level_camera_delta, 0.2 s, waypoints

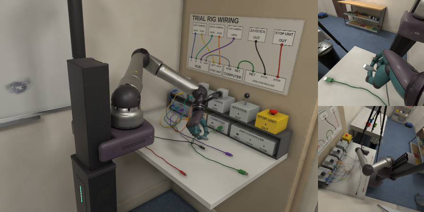R 226 555 1021, 37 86 -36, -69 0 -72, 6, tips 18 31 107, 18 58 109, 7 45 62, -10 43 55, -22 42 51. Base. Camera 683, 1 36 93, 100 -4 0

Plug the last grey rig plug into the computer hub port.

R525493522500474500494t500506495i503486491m500500500r500500500l500501499 B500500500
